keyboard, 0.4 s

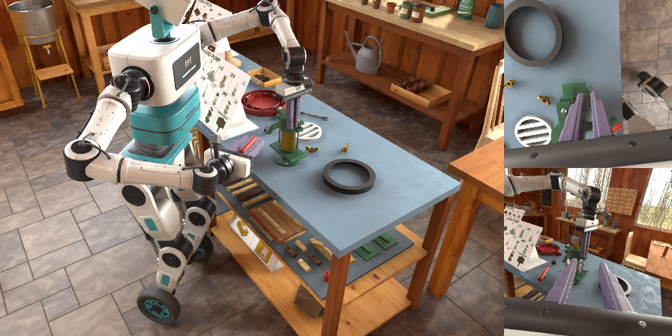R -5 700 1087, 46 14 88, 89 0 -46, 40. L 139 818 1390, 0 100 -1, -81 0 -59, 12. Base. Camera 1037, -1 59 81, 100 1 0

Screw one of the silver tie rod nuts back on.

L> d11 r29 w23 i1 q44 x12
